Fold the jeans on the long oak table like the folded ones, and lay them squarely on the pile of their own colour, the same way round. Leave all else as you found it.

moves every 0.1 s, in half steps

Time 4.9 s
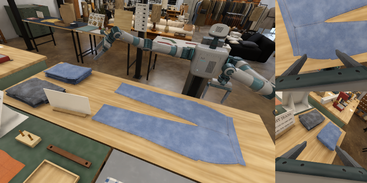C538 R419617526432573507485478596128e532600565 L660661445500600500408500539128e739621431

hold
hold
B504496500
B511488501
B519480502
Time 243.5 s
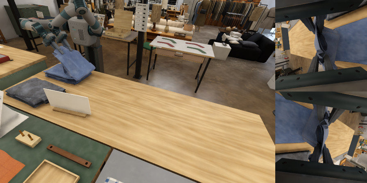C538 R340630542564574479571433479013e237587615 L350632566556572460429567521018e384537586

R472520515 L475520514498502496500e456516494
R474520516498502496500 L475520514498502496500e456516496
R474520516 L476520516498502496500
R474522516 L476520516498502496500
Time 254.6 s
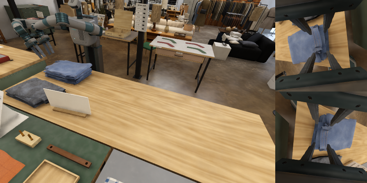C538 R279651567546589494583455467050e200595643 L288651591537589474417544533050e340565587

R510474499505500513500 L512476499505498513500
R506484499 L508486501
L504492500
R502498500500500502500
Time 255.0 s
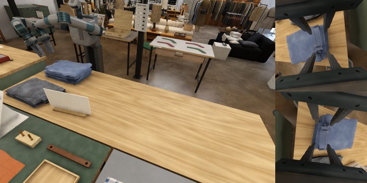C538 R279649567542591495585459466050e203591640 L289649591534591476415540533050e344563585

R502498502
hold
hold
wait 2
R504498500 L506500499
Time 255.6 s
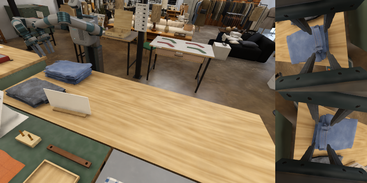C538 R279649567542591495585459466050e203591640 L289648591534591476415540533050e345563585

L508500499
hold
hold
hold
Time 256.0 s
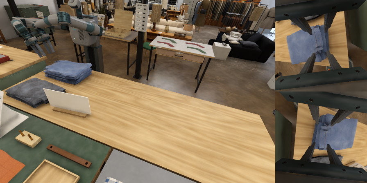C538 R280649567542591495585459466050e203591640 L289649590534591476415540533050e345563584

hold
R508502499502498502470 L506502497498502502470
R515508493506498505500 L511508491496504504500
R525516488509498509500 L516516481493504505500
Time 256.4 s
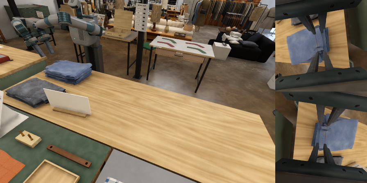C538 R281649566541591497586461466020e204591638 L290649589533591474415540533020e346563584

R534522483511498513500 L520522476491506507500e519500490
R540528482513496515500 L523528470489506507500
R542530480515496515500 L525532468487506509500
R542534480514496517500 L525534468487506509500
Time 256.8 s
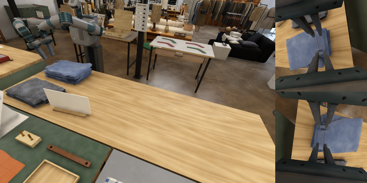C538 R287654563533594505589471465020e214590630 L294655584528590468414539533020e350563582

R542536480514498517500 L523538470487506509500
R540538482513498515500 L521540470487506507500
R536542481511500515500 L519542474489506507500
R532546483507500513500 L516544475489506505500
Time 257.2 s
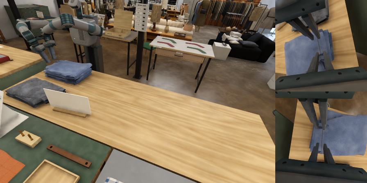C538 R293661559525596513591481464020e225591621 L297662579523589461414537534020e353565579

R530548485505500513500 L514546479492504503500
R525546488505500513500 L510546483492504503500
R519542490503500510500 L507544487
R515534491501500508500 L505536490496502502500
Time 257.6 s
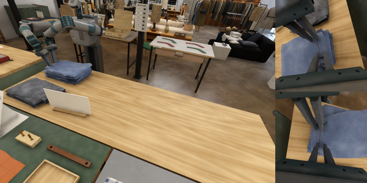C538 R297669557519597516592488464020e234594615 L298669576521588457414537534020e353569577

R513528495 L505526492496502502500
hold
R504508500500500502500 L502506500
hold
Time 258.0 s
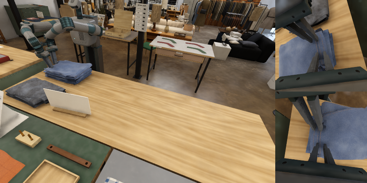C538 R298672556517597516593490464020e236596614 L298672575520587455414537534020e353571577

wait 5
L500498500
hold
R500498502
L500500502
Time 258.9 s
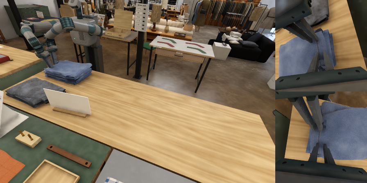C538 R297672556517597516593490464020e237596614 L298672575520587455414537534020e353571577

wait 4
R502500502
R502502502 L502500500
hold
hold
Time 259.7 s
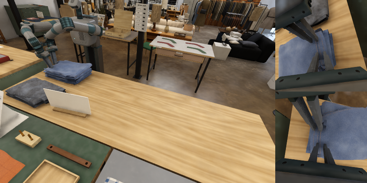C538 R297672556517597516593490464020e236596614 L298672575520587455414537534020e353572577

R502500502 L502500500
hold
R502502502
L502500500
hold
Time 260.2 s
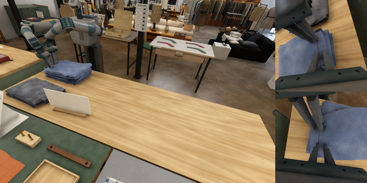C538 R297673556517597516593490464020e237596614 L298673575520587455414537534020e353572577

R502500502
hold
hold
L502500500
R502500502
R502502502
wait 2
L502500500
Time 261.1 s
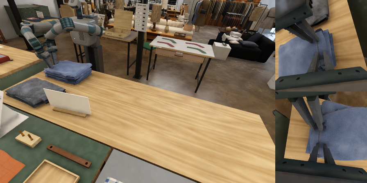C538 R298673556517597516593490464020e237597614 L298673575520587455414537534020e353572577

R502500502
R504502502
R504504504
R502506504 L502500502
R502506502 L502502500
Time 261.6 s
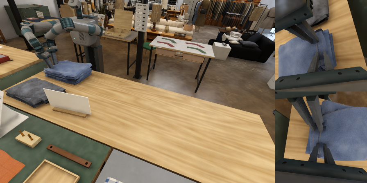C538 R298674556517597516593490464020e237597614 L298673574520587455414537534020e353572577

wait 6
R502504504 L502500500
L502500502
L504500504
L503500506
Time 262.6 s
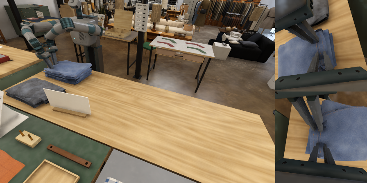C538 R298674556517597516593490464020e237597614 L298673575520587455414537534020e353572576

L505500511
L507500513
L509502515
L508502517
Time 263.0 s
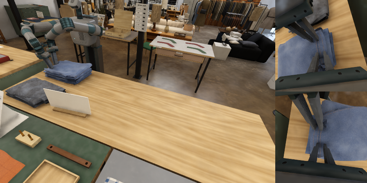C538 R298674556517597516593490464020e237597614 L299674576520587455414537534020e353572577

R502502502 L510504517
L510504519
L510504519
L510504519
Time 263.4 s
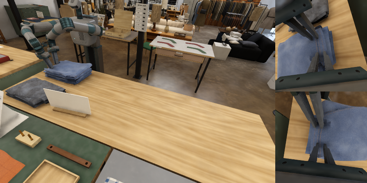C538 R298674556517597516593490464020e237597614 L300674578520587454414537534020e352572577

R502504502 L510504519
L510504519
L512504519
L512506521
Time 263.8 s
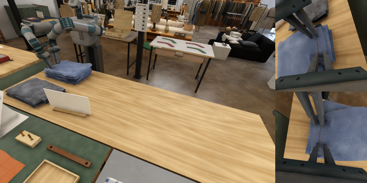C538 R298674556517597516593490464020e237597614 L301674581519587454414537534020e352572577

L512506521
L512506521
L512506521
L512508523
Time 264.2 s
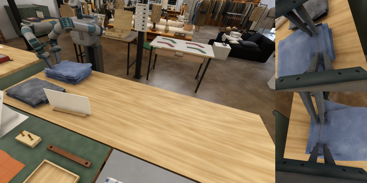C538 R298674557517597516593490464020e237597614 L302674583519587454414537534020e352572577

L512508525
L514508525
L514508525
L514508525
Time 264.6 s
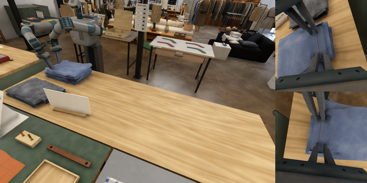C538 R298674556517597516593490464020e237597614 L303674585519586453414537534019e351572578

L513510527
R502504502 L511510527
L512510525
L510510523
